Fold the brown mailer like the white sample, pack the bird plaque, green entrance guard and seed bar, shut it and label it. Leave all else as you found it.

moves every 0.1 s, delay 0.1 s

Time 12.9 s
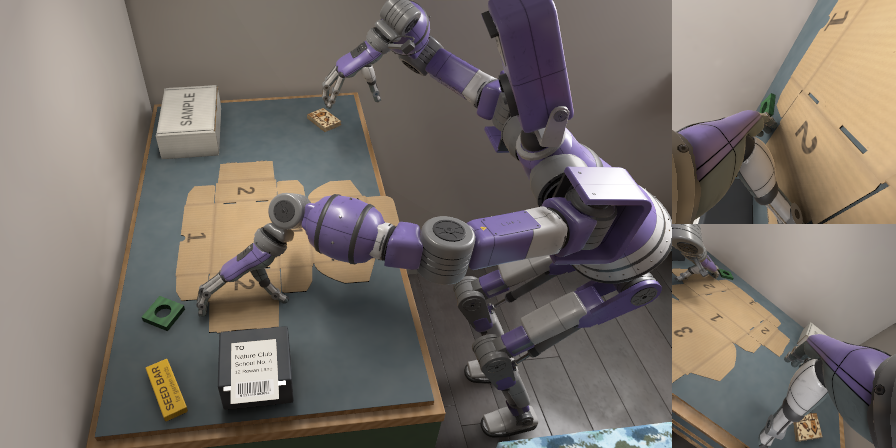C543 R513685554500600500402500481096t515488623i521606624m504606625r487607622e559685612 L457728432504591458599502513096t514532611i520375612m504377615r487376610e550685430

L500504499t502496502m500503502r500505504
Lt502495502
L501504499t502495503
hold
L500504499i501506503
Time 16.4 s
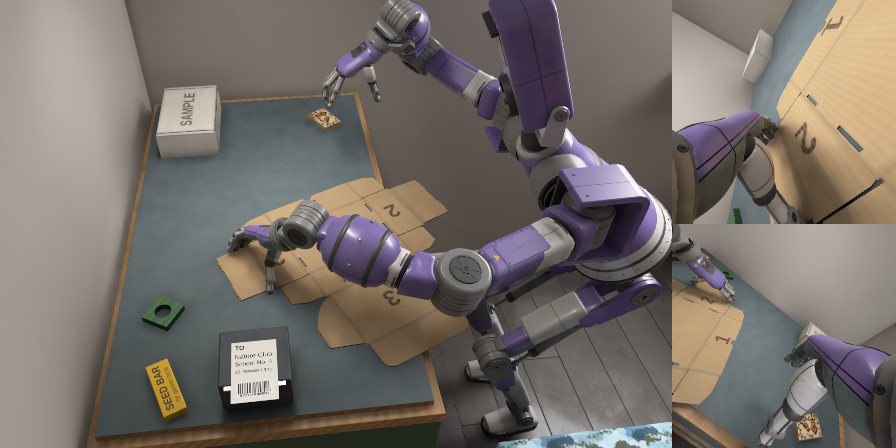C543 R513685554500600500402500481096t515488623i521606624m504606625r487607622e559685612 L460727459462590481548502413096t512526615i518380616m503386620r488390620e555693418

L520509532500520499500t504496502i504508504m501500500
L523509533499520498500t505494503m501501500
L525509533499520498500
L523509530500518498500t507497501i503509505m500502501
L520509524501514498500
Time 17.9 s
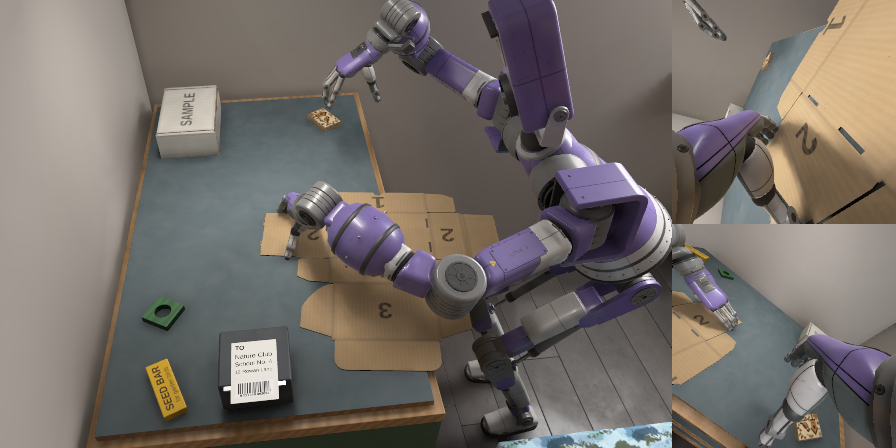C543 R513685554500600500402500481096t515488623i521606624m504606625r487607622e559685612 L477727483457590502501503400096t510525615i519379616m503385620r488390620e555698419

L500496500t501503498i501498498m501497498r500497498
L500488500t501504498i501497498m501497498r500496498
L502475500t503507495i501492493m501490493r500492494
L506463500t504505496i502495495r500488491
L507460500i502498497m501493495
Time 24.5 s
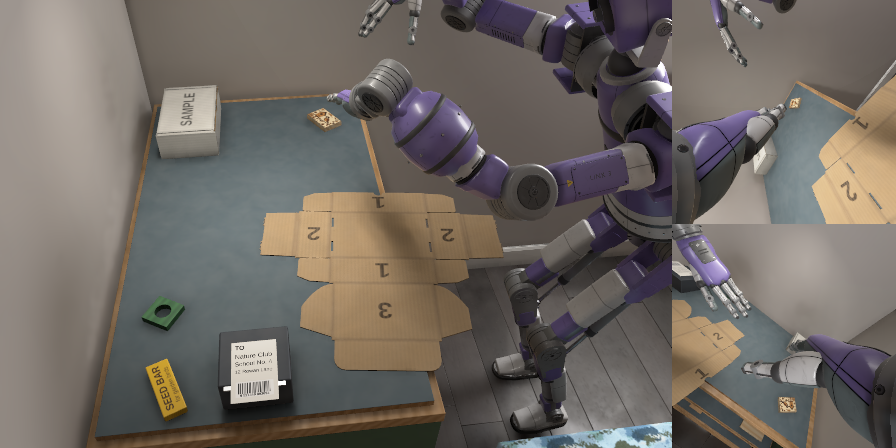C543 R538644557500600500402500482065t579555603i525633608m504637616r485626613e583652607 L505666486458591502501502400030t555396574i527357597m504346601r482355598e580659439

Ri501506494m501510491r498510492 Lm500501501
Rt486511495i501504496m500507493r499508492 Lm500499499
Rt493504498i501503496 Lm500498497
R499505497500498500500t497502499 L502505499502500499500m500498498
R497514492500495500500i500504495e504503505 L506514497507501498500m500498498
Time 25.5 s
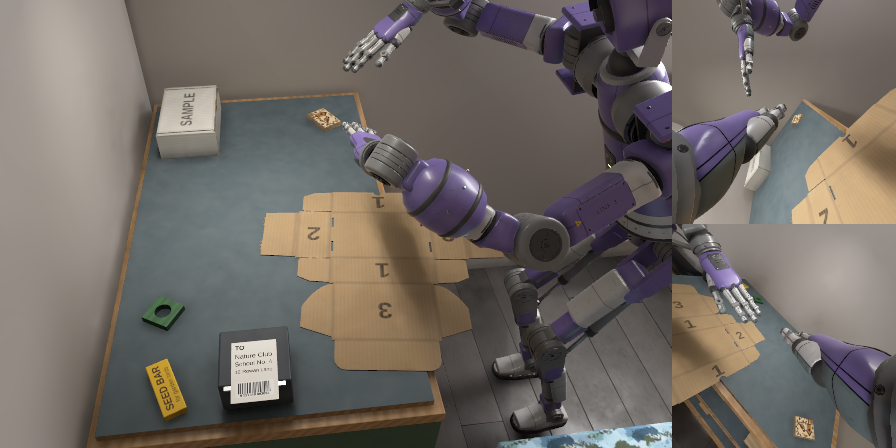C543 R533663546500600501409500458031t557603575i527645595m504653602r483645598e585657610 L514687483466588532498534406030t555396574i527357597m504346601r482355598e588680430

R498553469498481502500e502534495 L533548474521496496500
R502554469497482502500 L536545470519494497500
R505553469496482503500t498501500 L537541468516492498500
R509552470495483504500 L538538467513491498500
R513553470494483504500 L541536466511490498500
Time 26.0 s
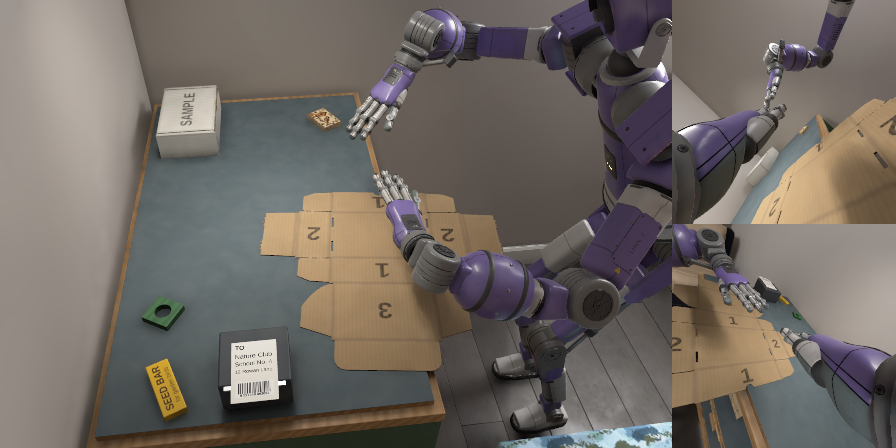C543 R533692529496600495430494429030t557604574i527644597m504653602r483645598e586674607 L532710468465573558509564424030t555396574i527357597m504346601r482355598e615707421

R516550471494485505500t501500500 L541532466509490499500
R518550472493486505500 L543531465507490499500
R516542477494489504500 L544527465505490499500
R511532485496492503500t499500500 L547525465502490498500
R505518493498496502500t498501500 L547521466501490499500
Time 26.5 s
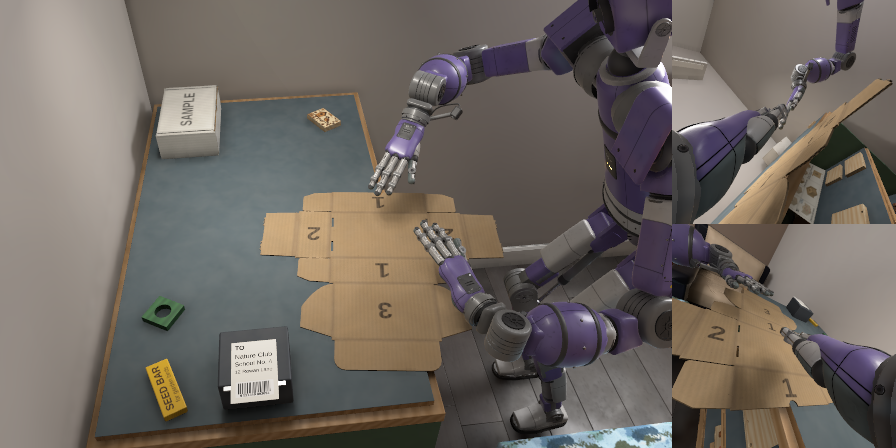C543 R541717514491598483451481415030t558603574i527644597m504653602r483645598e594690606 L555726449454566560524574437030t555396574i527357597m504346601r482355598e648717417

R502509497 L549519466500490499500
Rt499500500 L551516466498491499500
L551512468497492498500
Rt499500500 L546512471496492498500
Rt500501500 L539515475496493499500e534490508
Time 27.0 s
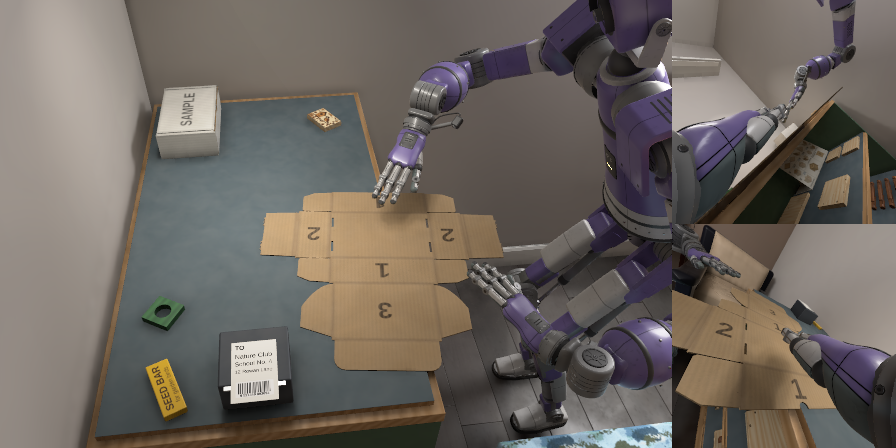C543 R542721513490598482453479414030t556604574i527644597m504653602r483645598e595693605 L581734430445568549536572440030t555396574i527357597m504346601r482355598e677715420

L525519483497496499500e518494506
L510520491498498499500
Rt496501500 L501516497
Rt499500500 L499508500
Rt494502500
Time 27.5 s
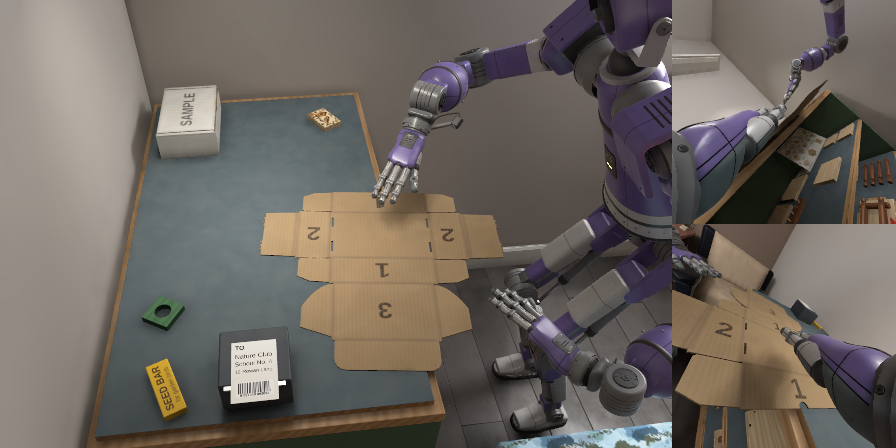C543 R542721513490598482453479414030t557603574i527644597m504653602r483645598e595692605 L590742423443570542540569440030t555396574i527357597m504346601r482355598e686713423

Rt499501500
Rt494502500
R499504498t502499500 L500506500
R496512493t501499500 L500517500
R494522488t503499500 L494526500
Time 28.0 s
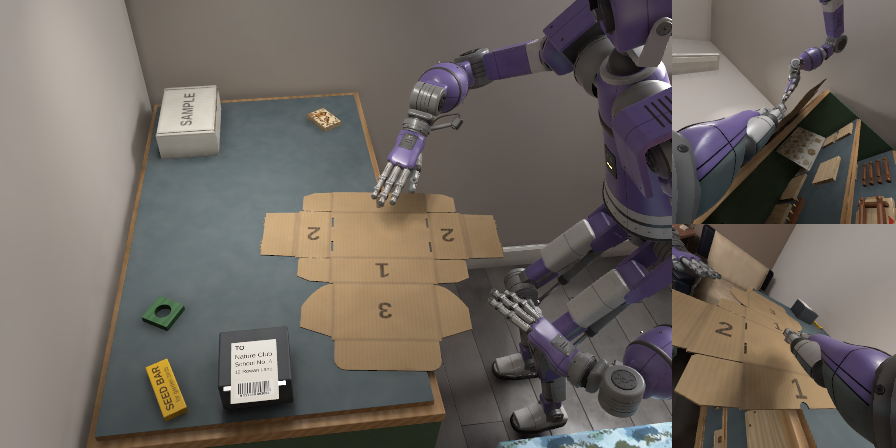C543 R541722512490598482453479414029t554604574i527644597m504653602r483645598e595693605 L590744423443570542540569440030t555396574i527357597m504346601r482355598e685713423

R492530485 L484529502
R493531487 L473523503
R496526493 L463512504
R498517497 L457502505
R500512499 L454500505
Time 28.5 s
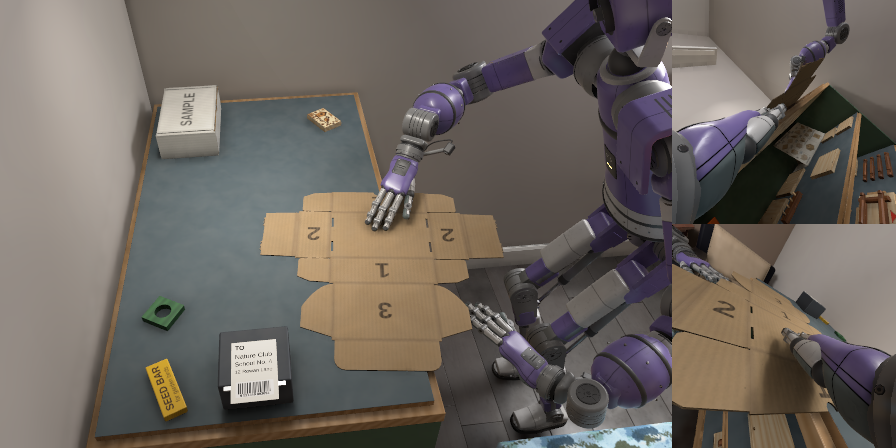C543 R538736507490598482453479414031t555604574i527644597m504655600r483645598e595699598 L577755425443570543540569440030t555396574i527357597m504346601r482355598e673718424

R501510500r500500499 L460500504
L471500502
Rm500496505r500498502 L483500501
L493500501
Rm501495506 L498500500
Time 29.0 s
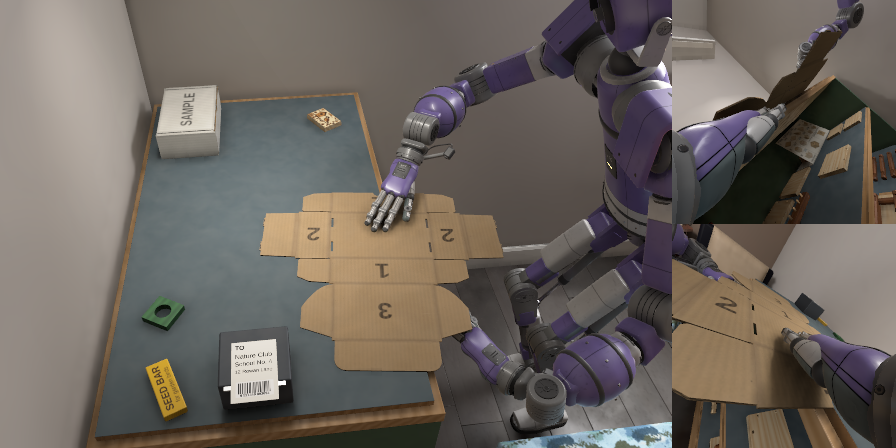C543 R538737506488597479453476415032t555604574i526645595m504657598r482647595e596700598 L561755427443571542540569440030t555396574i527357597m504346601r482355598e657720423

Ri501497503
Rm501494507r500498503
Ri501496504m501493508r500497503 L500500500
Rm500492508r500497504
R501509501m500492509r500497504
R501511501i501497504r500497504
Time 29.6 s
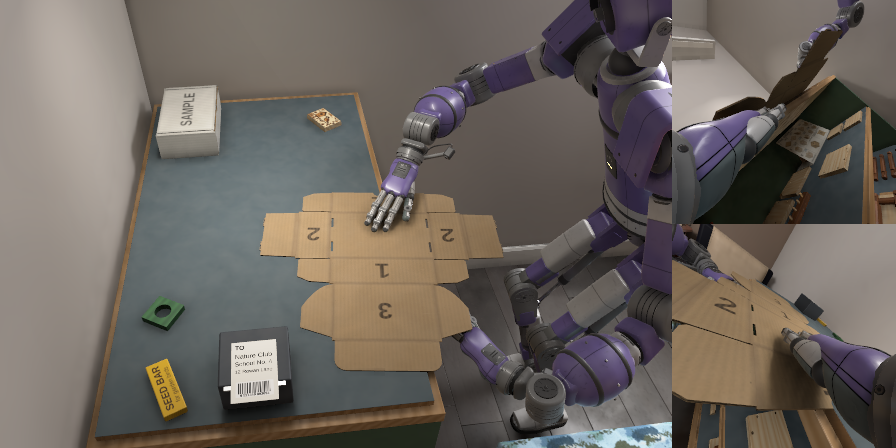C543 R538737506487597479453475415031t555604574i527644596m504655599r482646596e596700598 L561755427443570542540569440030t555396574i527357597m504346601r482355598e657720423

R502513502
R501513502m500491510
R501513501i500495506
R502514501m500490511r500495505
Rm500489512
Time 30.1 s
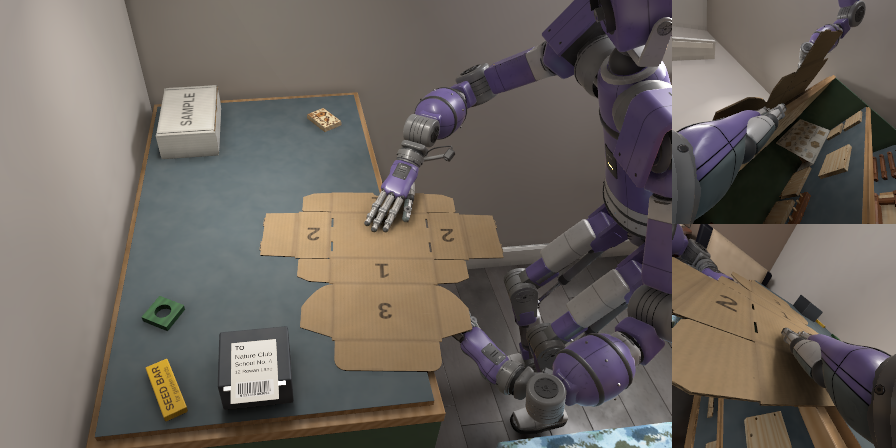C543 R538738506486596477454473416032t555604574i527645595m504656598r482647596e597701598 L561755427443570542540569440030t555396574i527357597m504346601r482355598e657720423

hold
Ri501494507m501488513r500495506
Rm501487514
Rm501486514r500494507
R502514502i501494507m501486514
R502516502i501494507m501485515
Ri501493507r500494506
R502517503m501485515
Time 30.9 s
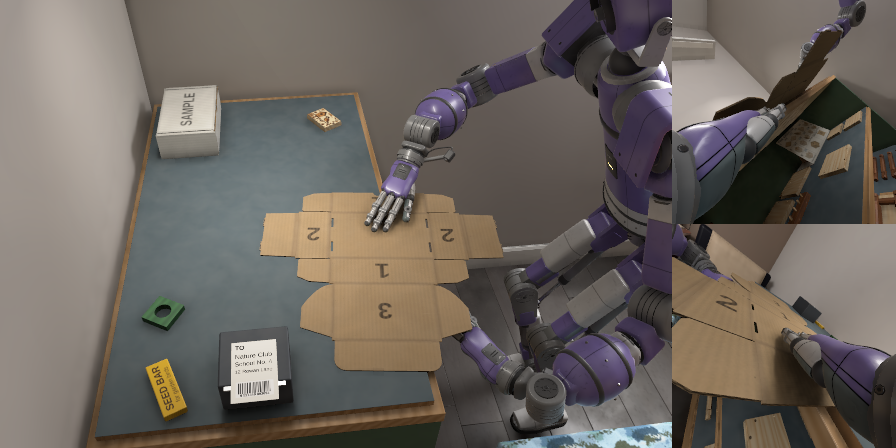C543 R537738506485596476454471416031t555604574i527645596m504655599r482646596e598701598 L561755427443570542540569440030t555396574i527357597m504346601r482355598e657720423

Rm501484515r500494507
R503517503i501492508m501484516
Rm501483516r500493507
Rm501483517r500494506
Ri500492508r500493507
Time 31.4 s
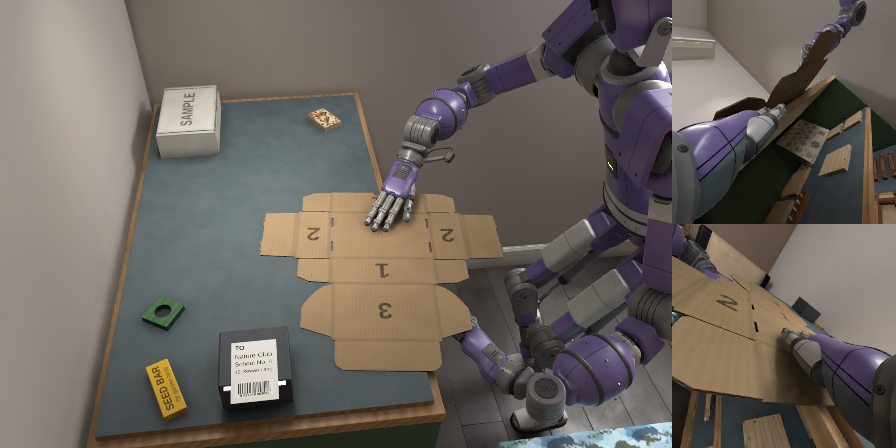C543 R537738506484596475454471416031t555604574i527644595m504655600r482646597e598702598 L561755427443570542540569440030t555396574i527357597m504346601r482355598e657720423

Rm501482517
Ri500492509 L499499500e502498496
R503518503i500491509 L499493499500500498500
Rm501481517r500493507 L498484498500500497500
Rm501481517 L493472498499501494500
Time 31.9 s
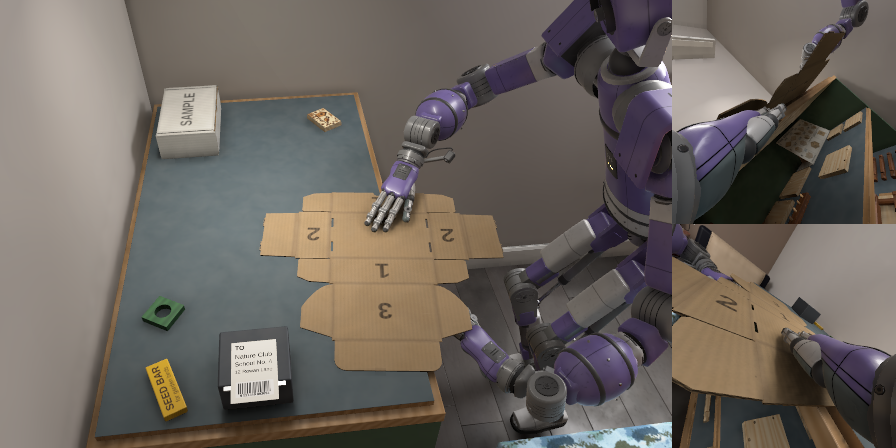C543 R537738505484595475454470416030t555604574i527644596m504655600r482645597e598702598 L561752427444571542541568440030t555396574i527357597m504346601r482355598e658720421

Ri500491509m501481517 L488463499498501490500
Rm501481517r501493507 L481458501497500487500m499500499
Ri501491510 L477458504496500486500
Rm501481518 L476459509496500487500
Ri501491509 L477461515496500489500i499496496m500496495
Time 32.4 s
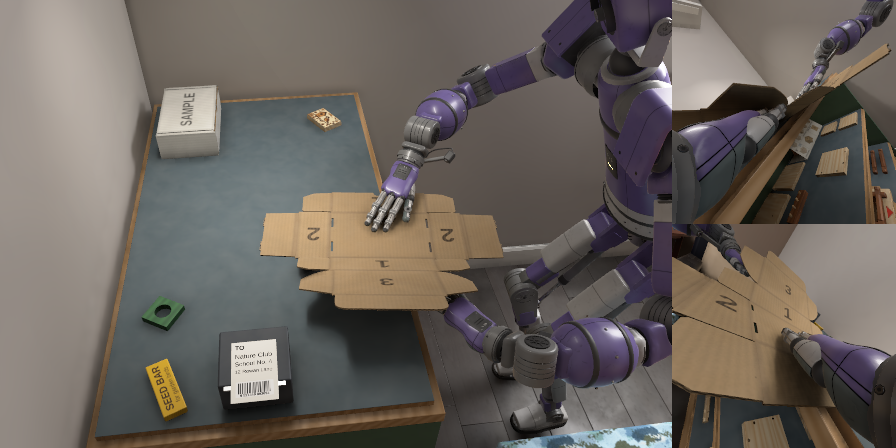C543 R537738505484595474454470416030t555604574i527643597m504654601r482644598e598702598 L553733427461584538554554435026t555396574i527360601m504349606r482355598e654711409

Ri501492508m501480518 L479464522495500491500i499495495m500496496
Rm501481517 L482468528495500493500
Rr501493507 L489477535495499494500i501495495m500498497
Ri500492508 L494486540494499494500
Rm501481517 L497501541494500494500i502497496m500501500
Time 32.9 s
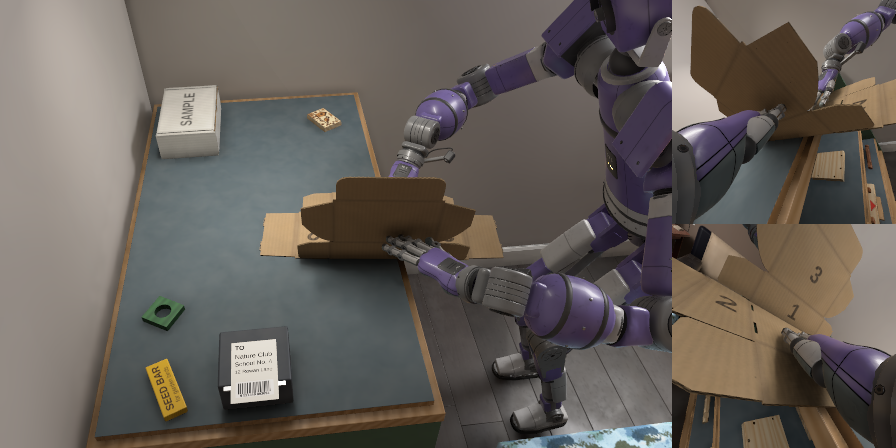C543 R537738505484595474454470416030t555604574i527643597m504654601r482644598e598702599 L546717442475593528561538431030t555396574i525356597m504346601r482355598e641701402

L499514538494501494500i502499498
Rm501480517 L499523532493501494500i502500499
L498527524493500494500
L497522512495500496500i502501501
L498514505i502501501m500499500
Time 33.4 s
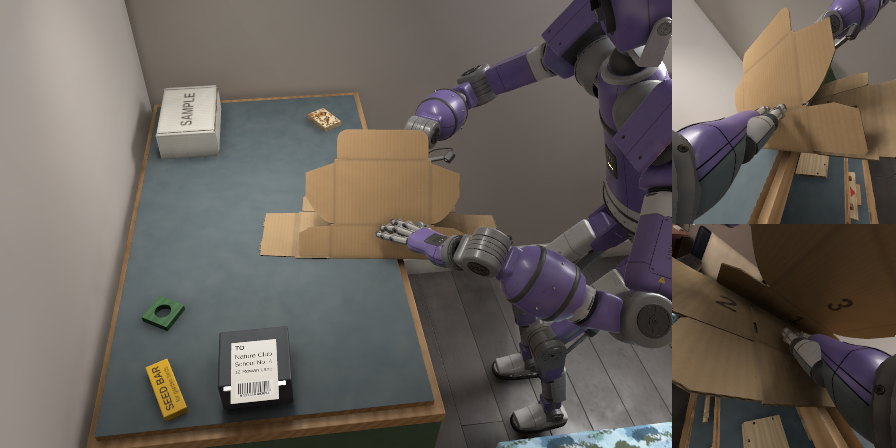C543 R537738505484595474454470416030t555604574i527643597m504654601r482644598e598702598 L546725458485597517565523427032t555396574i527353591m504346601r482355598e633703406

R503519504 L499509501499500498500m501500500
Li501503504m501502502
R503519504509499493500m502480518r501494507 Li501504506m501503504
Li500505507m501502503
Rr501494507 Li500505508m501503504
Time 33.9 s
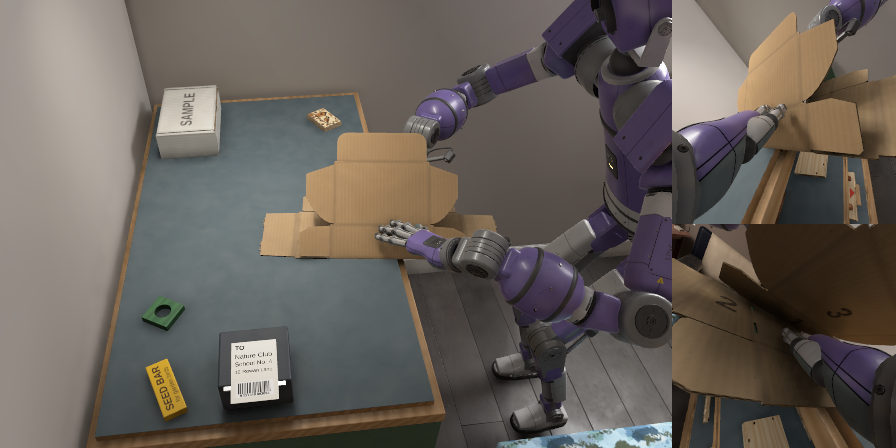C543 R537738505484595474455470416030t555604574i526643597m504654601r482644598e598702598 L545727458484597518565524428033t555396574i528351590m504345599r482355598e633705407

Ri501493508m502479518 Li500506508m501504504
Rr501495506 Li499506508m501504505
Ri501493507 Li499508509
Ri501491509 Li499508510
Ri501491508r501494506 Li499509511
Ri501493507r501495505 Li499510511
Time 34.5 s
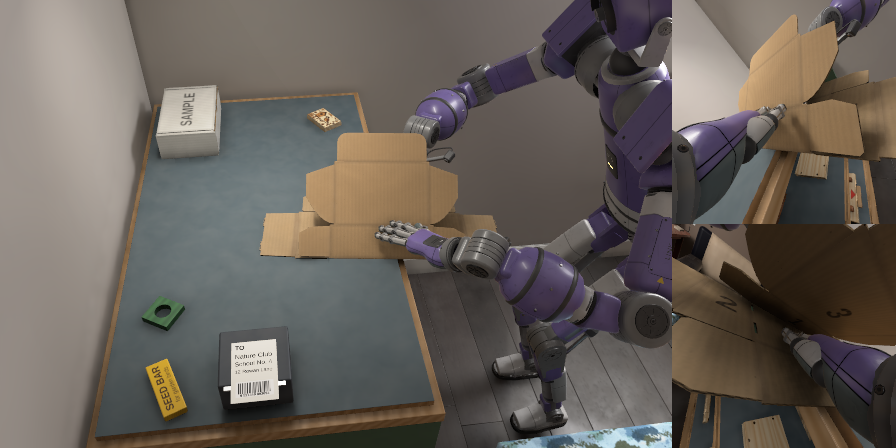C543 R537738505484595474454470416030t555604574i527643597m504654601r482645598e598702599 L545726459483597519565525428032t555396574i527353593m504346602r482355598e633705407

Rm501479518 Li499511512
hold
Ri501493507r500496504
Rm501478519 L500507500496501497500
Rr501495505 Li500510510m500502502
Li501510511m501501501
Li501511511m501502501
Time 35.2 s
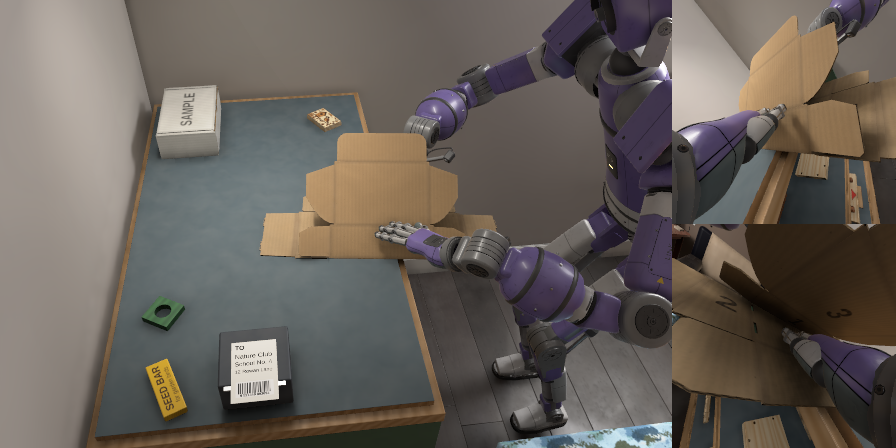C543 R537738505484595474454470416030t555604574i527643597m504654601r482645598e598702598 L545726459483597519564525428030t555396574i526355595m504347603r482355598e633705407

hold
Rm502477519 Li502510510m501501501
Li502511511m501502503
Rr500496504
Li502512511m501501501
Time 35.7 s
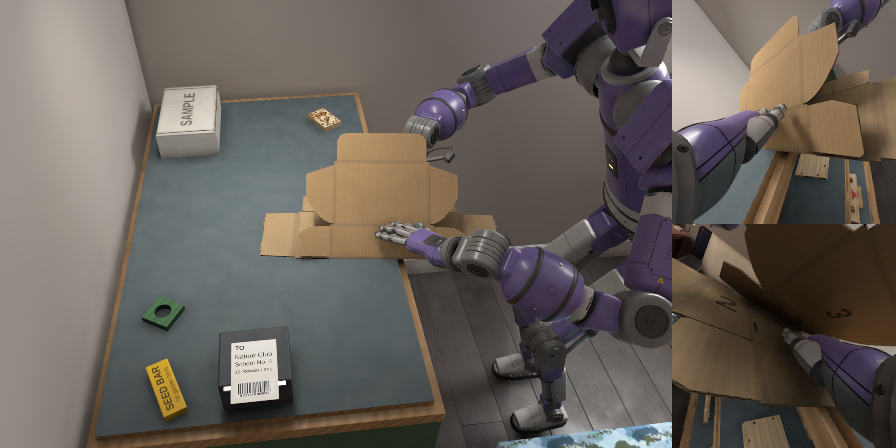C543 R537738505484595474454470416030t555604574i527643597m504654601r483644598e598702598 L545726459483597519565525428030t555396574i526356596m504348603r482355598e633705407

Ri500493507
Li503512511m501500500
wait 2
Rm501476520
Ri500494507
Li503512512m500499499
hold
Ri501494506m502476520 Li504512512
Rr501497504
hold
